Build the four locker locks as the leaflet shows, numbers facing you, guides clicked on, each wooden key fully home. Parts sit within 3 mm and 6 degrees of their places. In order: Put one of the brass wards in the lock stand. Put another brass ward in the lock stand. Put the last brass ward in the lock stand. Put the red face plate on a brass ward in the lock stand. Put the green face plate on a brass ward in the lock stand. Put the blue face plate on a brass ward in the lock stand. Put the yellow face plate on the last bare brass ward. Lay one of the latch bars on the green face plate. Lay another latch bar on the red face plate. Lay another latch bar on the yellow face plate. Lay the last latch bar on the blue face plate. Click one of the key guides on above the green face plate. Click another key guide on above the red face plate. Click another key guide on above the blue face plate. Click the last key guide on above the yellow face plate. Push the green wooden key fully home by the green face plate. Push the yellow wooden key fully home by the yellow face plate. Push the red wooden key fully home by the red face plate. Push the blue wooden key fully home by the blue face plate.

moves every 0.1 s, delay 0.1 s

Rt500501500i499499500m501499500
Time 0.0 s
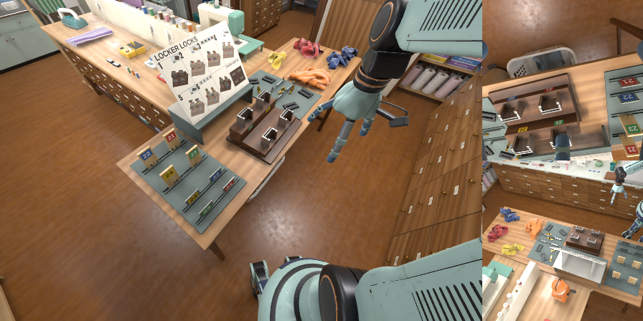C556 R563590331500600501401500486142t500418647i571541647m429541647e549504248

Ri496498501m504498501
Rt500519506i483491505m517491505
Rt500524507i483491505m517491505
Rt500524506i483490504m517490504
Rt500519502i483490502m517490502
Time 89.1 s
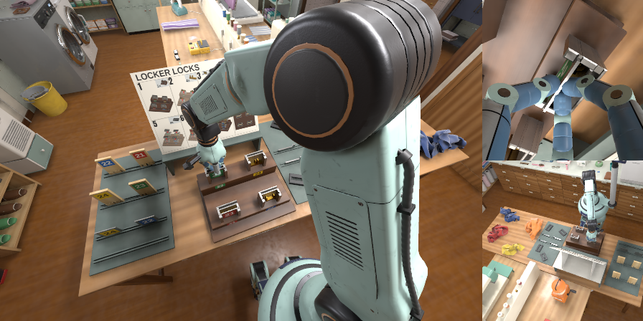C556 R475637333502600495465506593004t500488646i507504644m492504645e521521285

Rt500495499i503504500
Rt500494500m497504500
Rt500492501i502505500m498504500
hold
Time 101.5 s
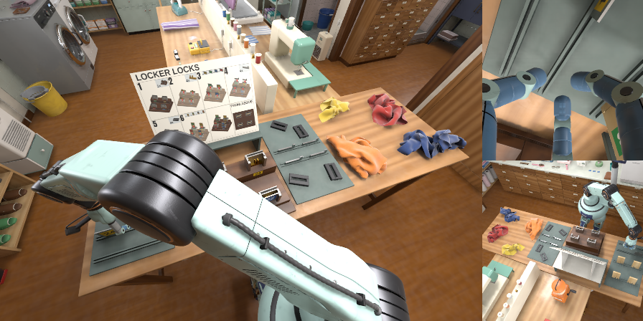C556 R402649291502600499468501595025t500474646i515509647m485508646e479547271

R450508491
R460508493
R471507495
R485503498
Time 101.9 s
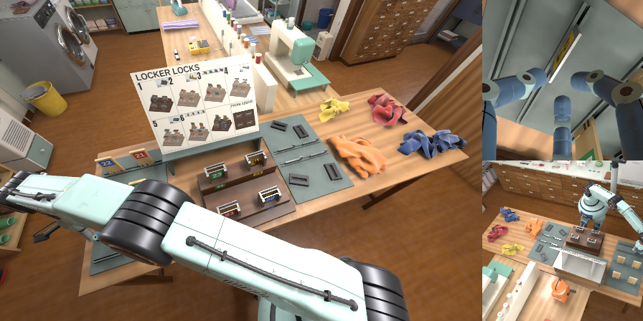C556 R383652287501600500469500595025t500474646i515509647m485508646e466569267

R496501499
R500500500
hold
hold
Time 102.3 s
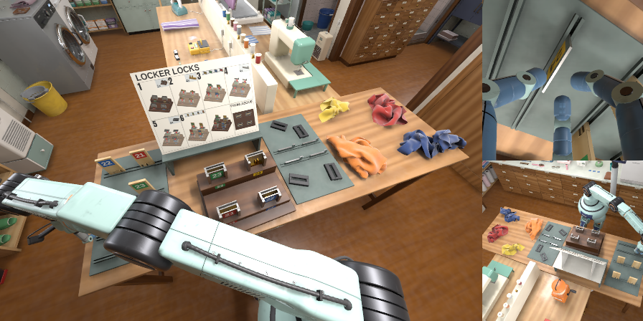C556 R381653286500600500469500595025t500474646i515509647m485508646e464576266

hold
R500508500
R500515499
R501517498
R501515497
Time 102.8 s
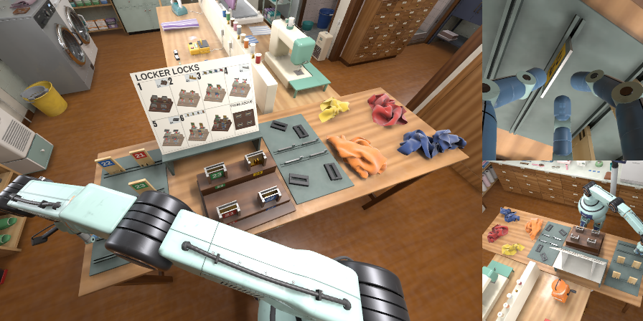C556 R381656286500600500469500595025t500474646i515509647m485508646e464577266

R501510498
hold
R500500500
hold
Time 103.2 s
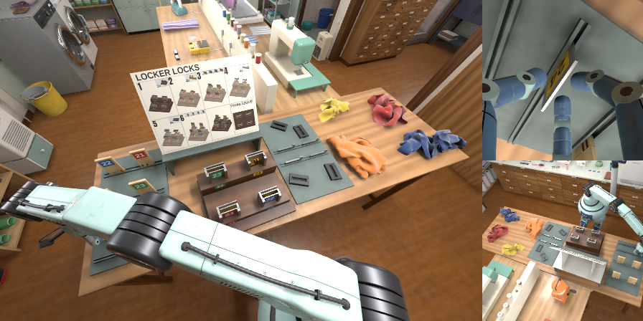C556 R381660285500600500469500595025t500474646i515509647m485508646e464578266

Rt500504501i496498500m504498500
Rt500505501
Rt500505501i496497500m504498500
Rt500505501i495497499m505497499
Rt500505500i494497498m505497498
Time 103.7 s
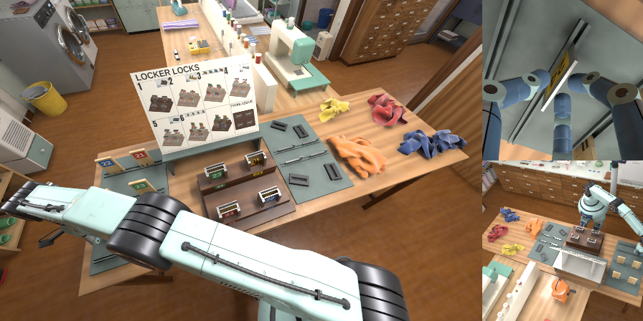C556 R381660285500600500469500595017t500478648i512507647m488507647e464578266

Rt500507500i494496498m506497498
Rt500508499i495497498m505497498
Rt500508498
Rt500510497
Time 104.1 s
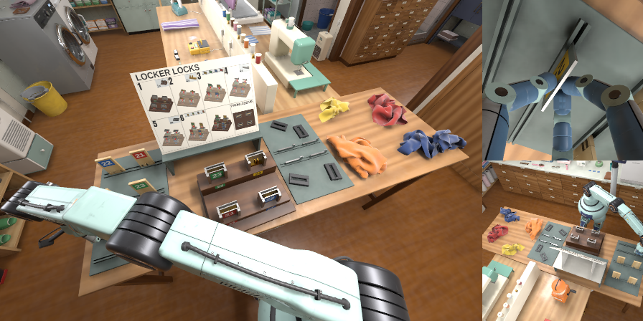C556 R381660285500600500469500595004t500486648i507503646m493503645e464578266

Rt500510496
Rt500511496
Rt500512495i495496497m505496498
Rt500512494i493494496m506494497
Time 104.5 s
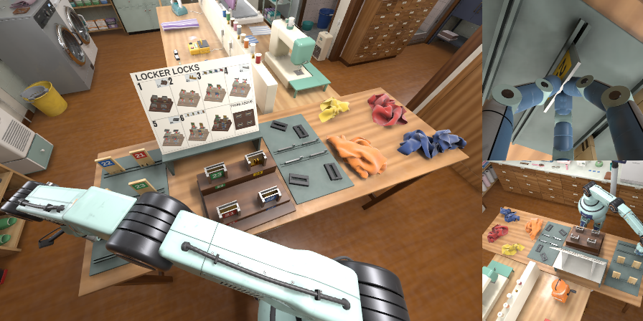C556 R381660285500600500469500595002t500491647i507505646m494505646e464578266

R500498500t500514492i494492495m505493496
R502491501i495491495m505492495
R507482502
R522476506t500514492i496493497m504493497
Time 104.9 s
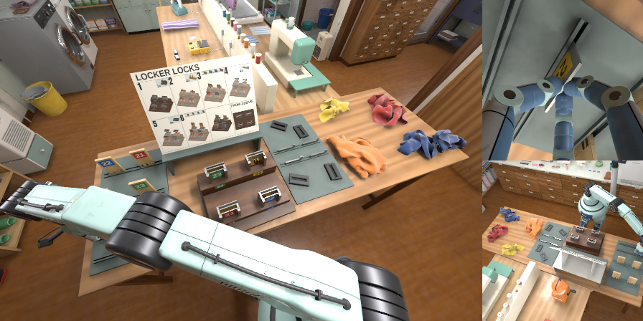C556 R382659285500600500469500595001t500491647i506505646m494505646e464576266

R537475510
R546475514
R549478515499500499500
R550480515
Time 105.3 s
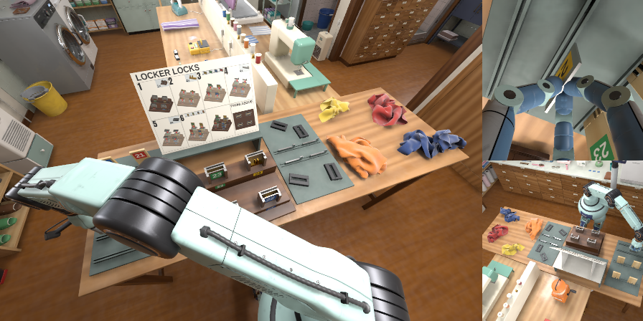C556 R395649290499600500469500595001t500492647i507505646m494505646e474554270

R549480516499499499500
R549481517
R549482518
R549482519499500498500
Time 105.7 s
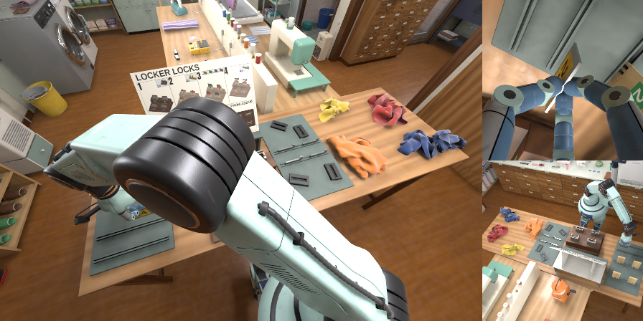C556 R417640297499600499468501595001t500492647i507505646m494505646e490535273

R548483519
R549483520499499499500
R548484520
R549484522
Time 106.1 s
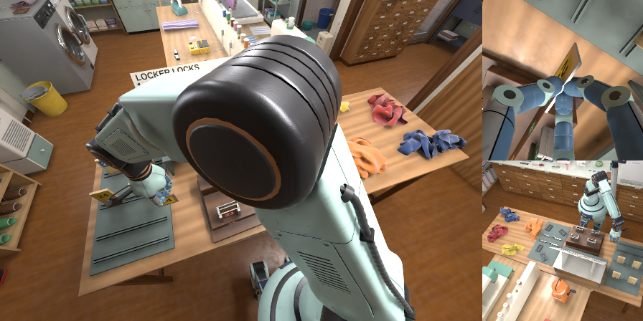C556 R439632305500600498467502594001t500492647i507505646m494505646e505524275

R548485522499500498500
R548486523
R547486524
R547487525500499499500
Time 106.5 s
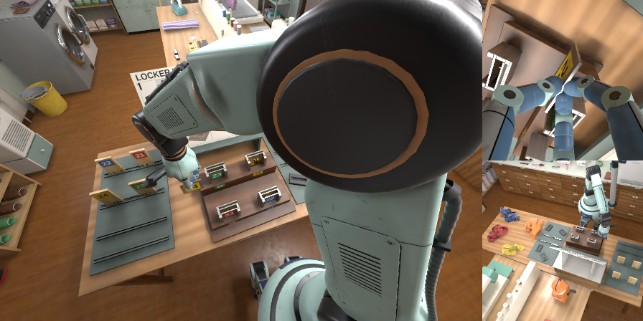C556 R461626315501600497467503594001t500492647i507505646m494505646e520516274

R547488526
R547489527499499499500
R547490528
R547492529
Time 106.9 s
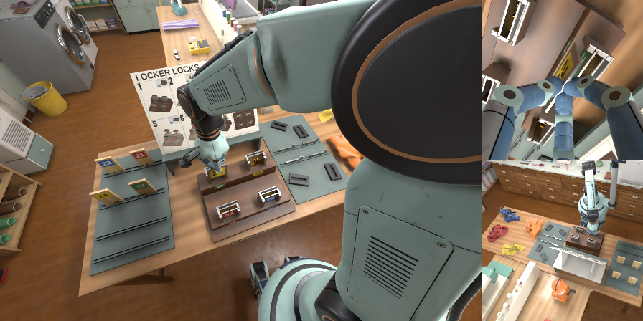C556 R481620326501600496465504594001t500492647i507505646m494505646e531512274

R547495529
R545500530
R543504530499499499500
R533509524
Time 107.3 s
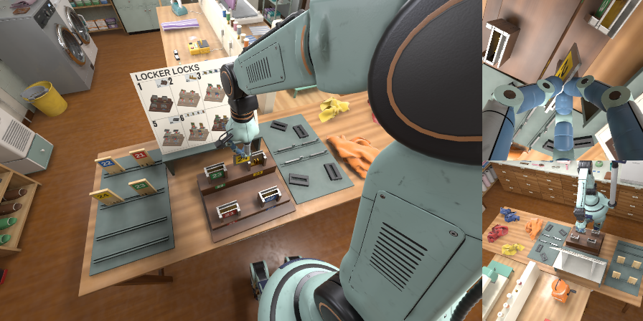C556 R502618339501600496465504594001t500492647i507505646m494505646e537512276

R523511518
R512508509
R503503503
hold
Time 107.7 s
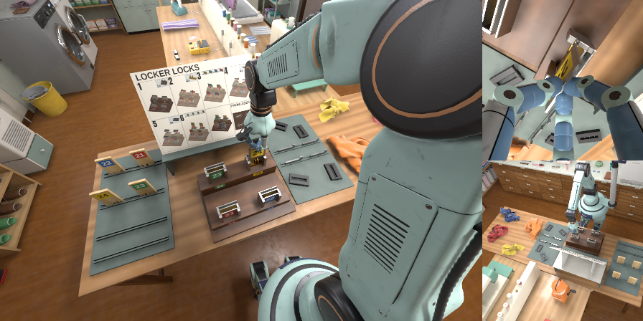C556 R513622347502600494465506593001t500492647i507505646m494505646e539514281

hold
R500505500503500500500
R500510500505500500500
R500513499504500500500
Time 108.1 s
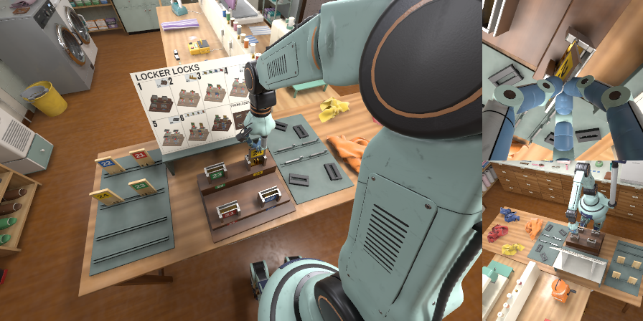C556 R513623347502600497465504593001t500492647i507505646m494505646e539514281

R500514499
R500518500
R500521500
R500521500
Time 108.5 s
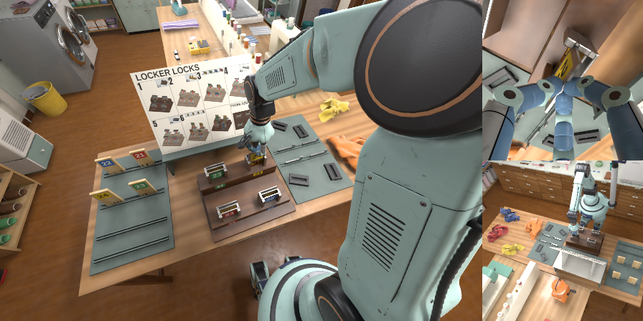C556 R513631347502600500465501593001t500492647i507505646m494505646e538516283

R500518500
R500510500
hold
R500501501
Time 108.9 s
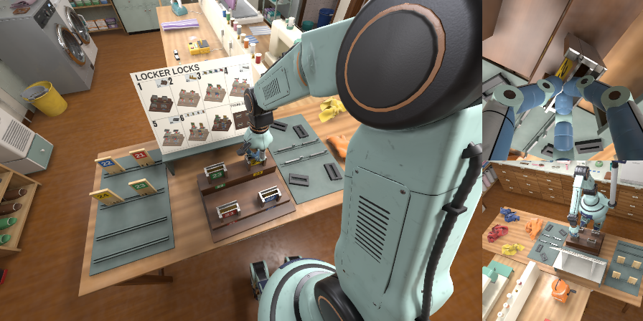C556 R513637347502600500465501593000t500491647i506505646m494505646e537517286

Ri497496498m503495498
Rt500497499i504502500m496502500
Rt500495499
hold
Rt500495499i503503500m497503500
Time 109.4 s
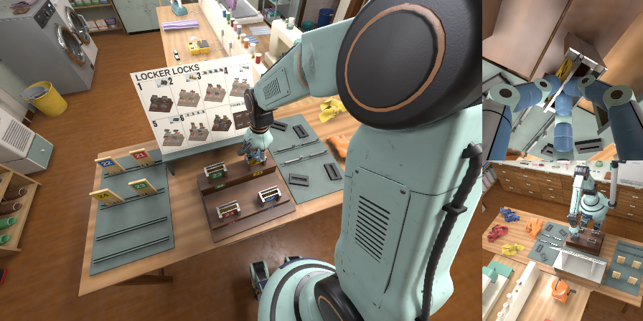C556 R513637347502600500464501593004t500488646i507505645m493505645e537517286

Rt500495500
Rt500494500i503504500m497504500
Rt500493501i503504500m497504500
hold
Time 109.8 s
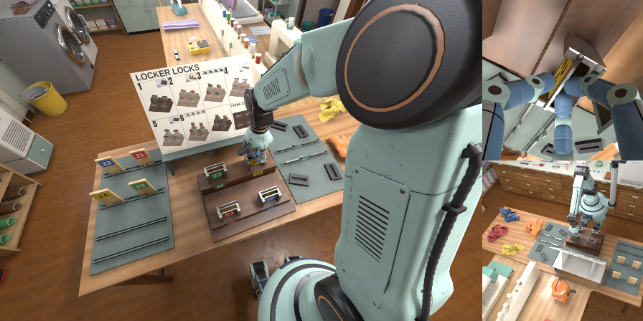C556 R513637347502600500465501593010t500482646i509506644m491506644e537517286

hold
hold
hold
R501488502t500496500i509504505m492505505
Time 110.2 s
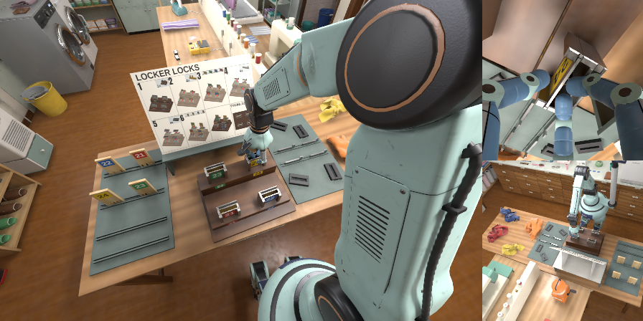C556 R513637347502600500465501593016t500477647i510507643m490507643e537517286

R505478505500501501500i511505505m490506505
R522483511i506502503m494502503
R540497517i499499500m500498500
R548510519500501500500m503497499
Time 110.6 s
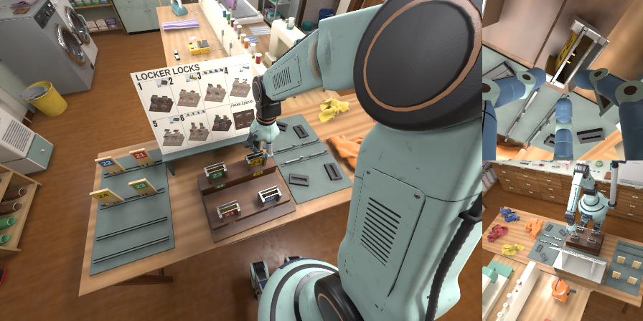C556 R520631351501600500465500594031t500473647i519511648m482512648e539516284

R548518520i497498499
R546523519500501500500
R544525518
R545528518501501499500m501499500
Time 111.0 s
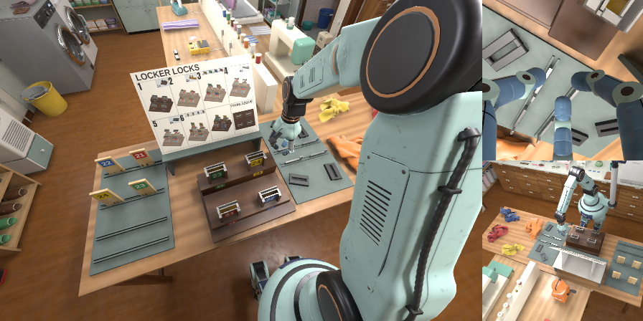C556 R541639359500600499467501594026t500473647i515509647m484509647e546520291

R544529518501501499500
R542531517
R539532516501501500500
R531527513
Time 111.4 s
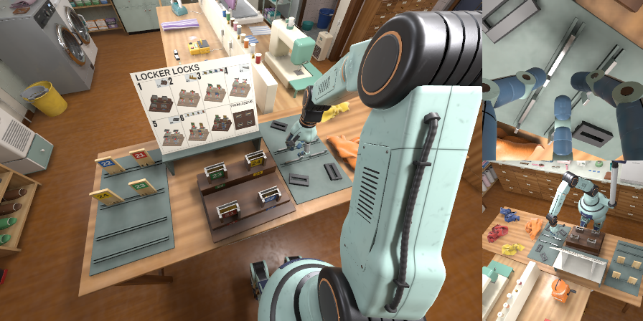C556 R560652367500600500468500595025t500473647i515509647m485509647e553528303

R523522509
R511511504
R502503501
hold
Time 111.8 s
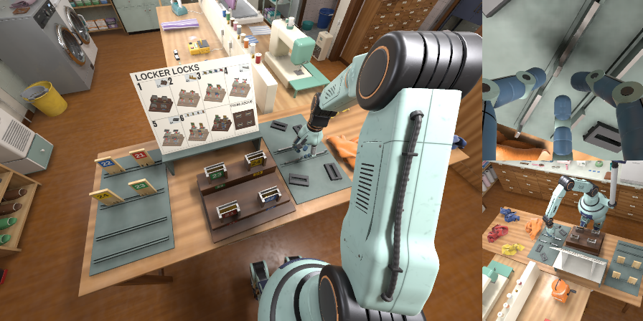C556 R568660370500600500468500595025t500473647i515509647m485509647e558535309

hold
R499508500
R498515500
R499517499
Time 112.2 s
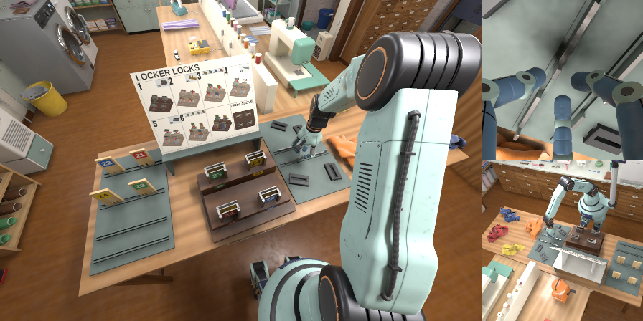C556 R567662370500600500468500595025t500473647i515509647m485509647e558536310

R500514498
R500508498
R500503499
hold
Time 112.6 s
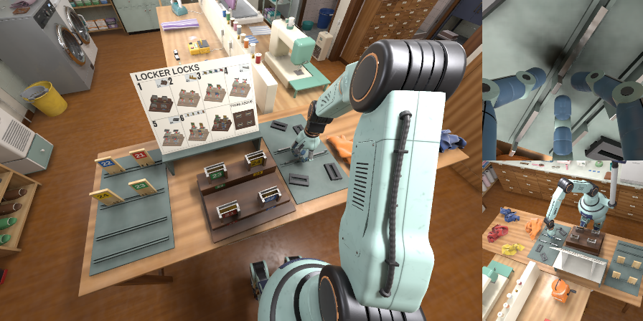C556 R567667370500600501468500595025t500473647i515509647m485509647e558539312

hold
Rt500505501i496498500m504498500
hold
Rt500505501i496498500m505497499
Rt500505501i495497499m505497498
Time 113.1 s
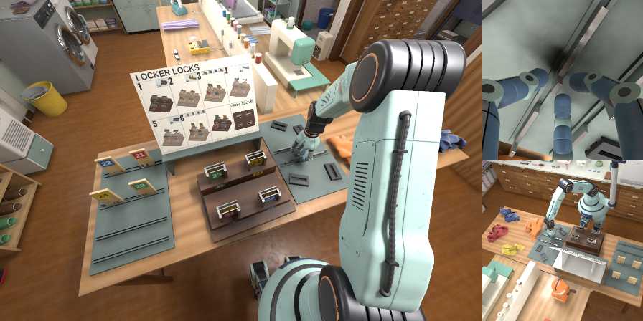C556 R567667370500600501468500595019t500477648i513508647m488507647e558539312

Rt500506500i495497499m506496498
Rt500507499i495497498m505497498
Rt500508498i495497498m504497498
Rt500508498m503498499
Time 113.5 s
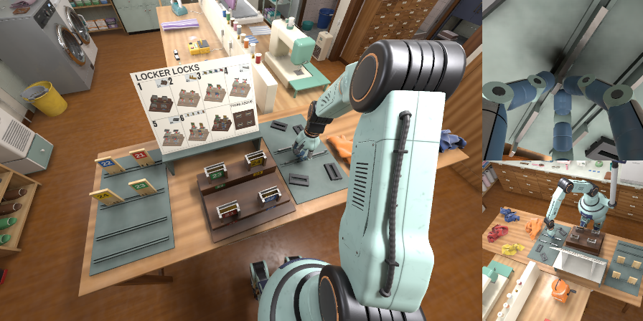C556 R567667370500600501468500595006t500483648i508505646m493504645e558539312

Rt500508499m505497498
Rt500508498
Rt500509497i495496497m506495496
Rt500512495i494494496m506493495
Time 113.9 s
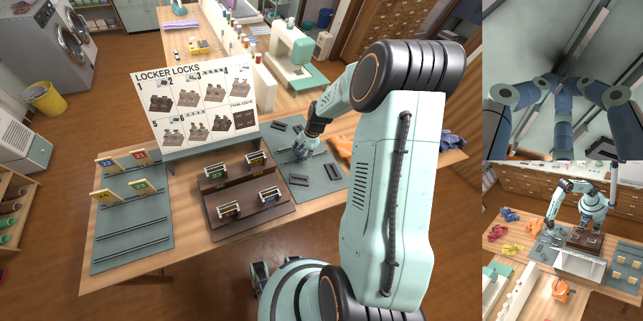C556 R567667370500600501468500595004t500487649i507505646m494505646e558539312

R499499500t500513494i494493496
R498490500t500515492i494492495m505492495
R496479501
R489467502499500501500
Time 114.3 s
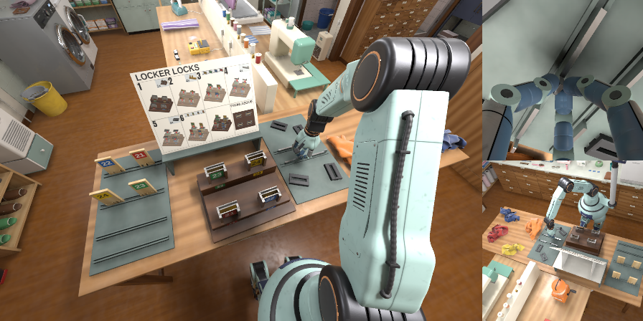C556 R567664370500600501468500595003t500488648i507505646m494505645e558538311

R480459503
R471458504499499501500t500513494i495494497
R464460503499499501500t500514492i495494496
R459465502499499502500m503494497
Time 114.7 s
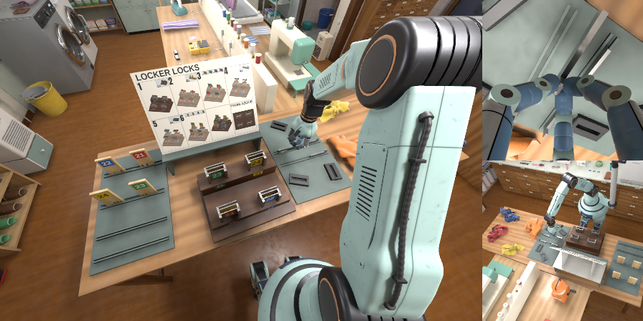C556 R556647371499600500467500595003t500488648i507505646m494505645e554530305

R456470500
R453474497498500502500
R450477494498500502500t500514492i496494497m504494497
R451482489499499502500
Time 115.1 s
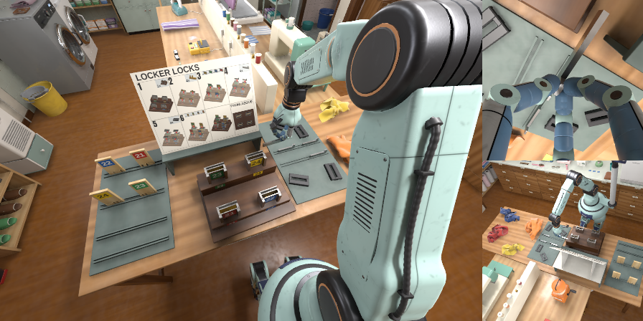C556 R533632370497600498467501594003t500489647i507506646m494505645e544524297

R450485486499499502500
R451488482498499502500
R452491479499499502500
R453494475499499502500
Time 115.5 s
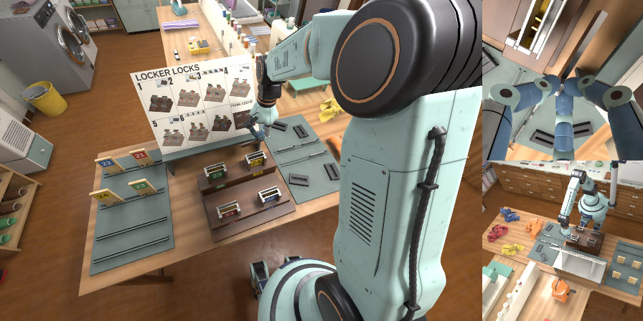C556 R511627361495600496465502594003t500489647i507506646m494506645e537521292

R454497471498499503500
R455500469
R458502468499500502500
R468506473499500502500
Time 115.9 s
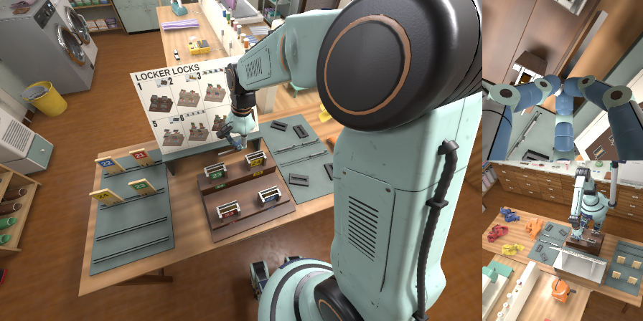C556 R493627350493600495465502593003t500489647i507506646m494506645e533519287

R479508481
R489506490
hold
hold
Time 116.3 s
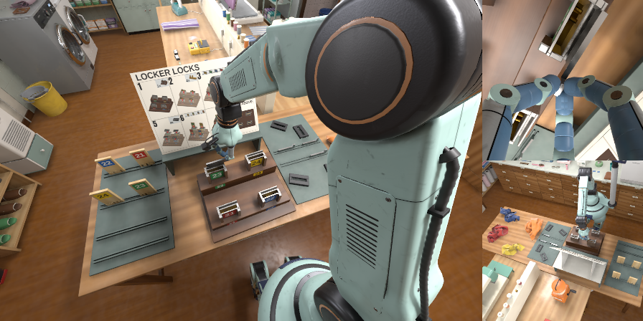C556 R485629343492600494465502593003t500489647i507506646m494506645e530518285

hold
R500503500498500502500
R499507500496501503500
R499509500
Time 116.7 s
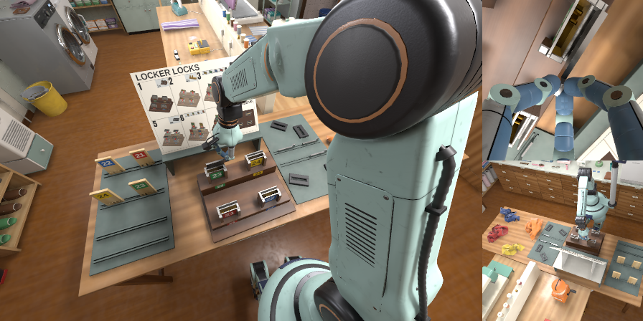C556 R485630343490599492465504594003t500489647i507506646m494506645e530519286

R500509499499500500500
R500509499501500497500
R499508500502500494500
R499507500502500494500
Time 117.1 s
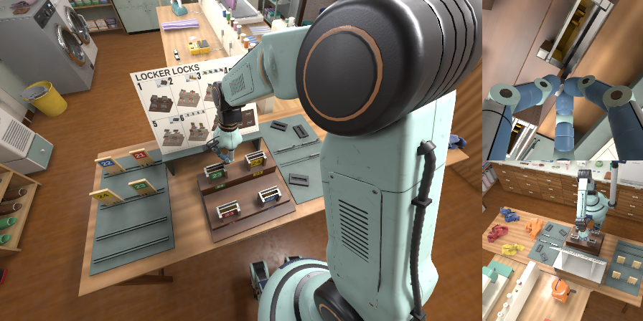C556 R485635342493599492465505594003t500489647i507506646m494506645e527521288

R500505500502500496500
R500502500
hold
hold
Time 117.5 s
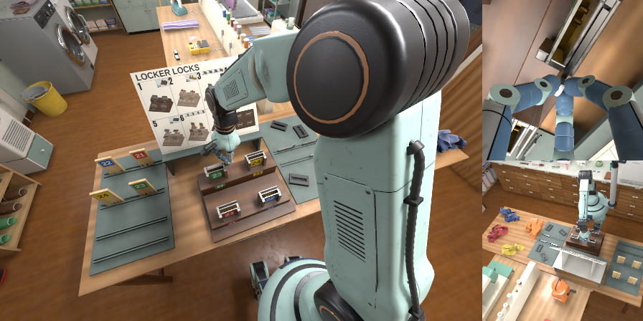C556 R485636342497600494466505594003t500489647i507506646m494506645e526521288

Rt500496499i504502500m496502500
hold
Rt500495499
Rt500495499i504502500m496502500
Rt500495499m496502500
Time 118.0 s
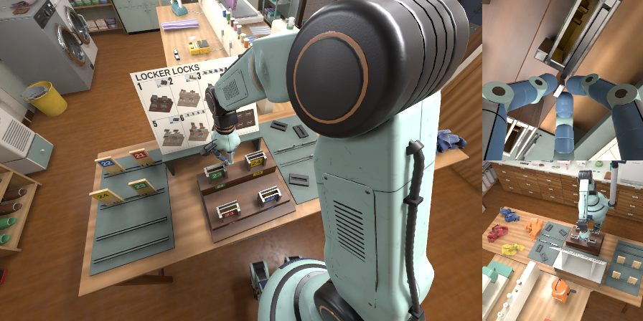C556 R485636342497600494466505594010t500485646i510508646m491508645e526521288

Rt500493500i502500501m497501501
Rt500492501m498500501
Rm499499501
hold
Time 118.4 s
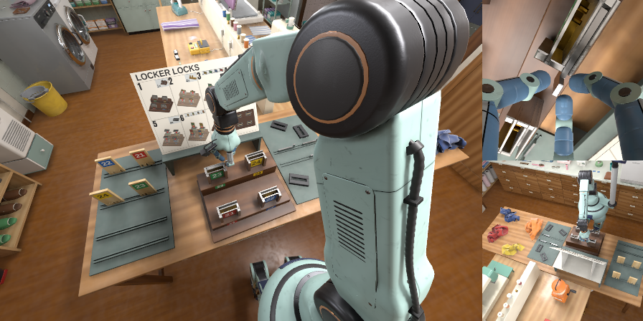C556 R485636342497600494466505594020t500477646i513508646m487509646e526521288

Rm500499501
hold
hold
R502489502
R507480504
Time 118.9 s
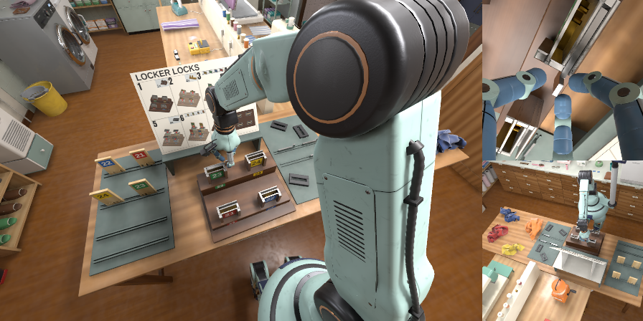C556 R485635342497600494466505594022t500474646i513508647m487508647e526521288

R524482508
R540490513
R549497516501501499500
R551501517
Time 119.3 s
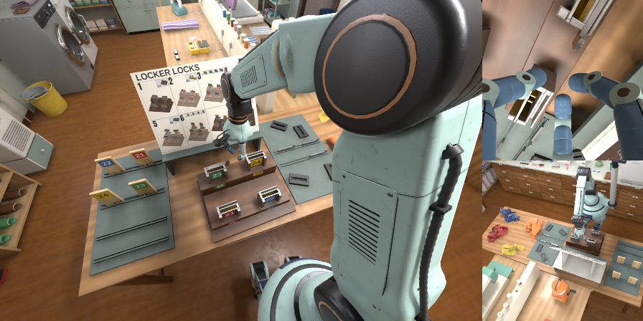C556 R498629347497600494466504594022t500474646i513508647m487508647e532518286

R550504517
R550506517501500499500
R549507516
R549508515501501499500
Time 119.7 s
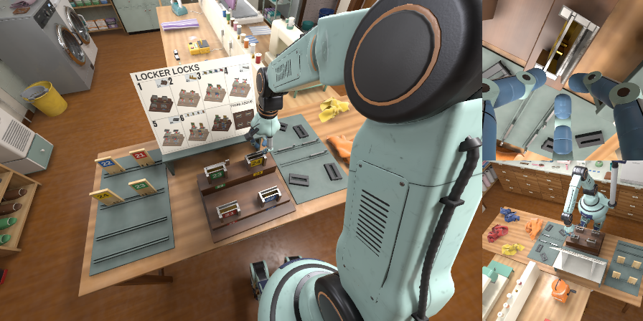C556 R520631355497600496466503594022t500474646i513508647m487508647e540518288

R550510516
R549511517501500499500
R549512517
R549513516501500498500
